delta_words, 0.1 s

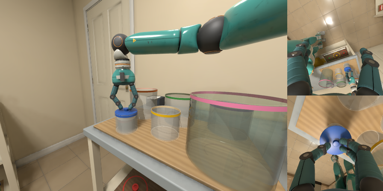R -75 111 383, 3 100 0, 100 -3 8, 22, tips 0 -20 146, 12 19 147, -12 19 147. L -380 -186 -18, 0 100 0, -51 -1 86, 126, tips 0 75 145, 12 -74 147, -12 -74 147. Base. Head -35 10. Camera 1085, 0 18 98, 100 0 0

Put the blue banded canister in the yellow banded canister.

R down 5 close 1t500500500i500500500m500500500 L right 0 B500500500
